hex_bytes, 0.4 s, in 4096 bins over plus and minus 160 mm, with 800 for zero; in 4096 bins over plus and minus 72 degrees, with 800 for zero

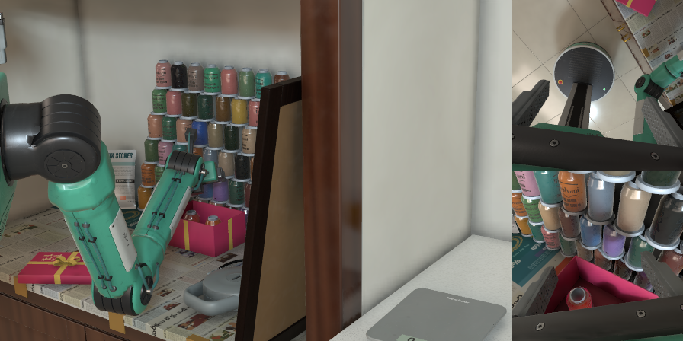R -158 615 1994, 10 43 90, 99 -16 -3, 99. L -553 233 1594, 0 100 0, 99 0 13, 110. Camera 775, -1 28 96, 100 3 0

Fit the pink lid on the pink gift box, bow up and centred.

8328AD70199B6C86791A3801806801800800800000
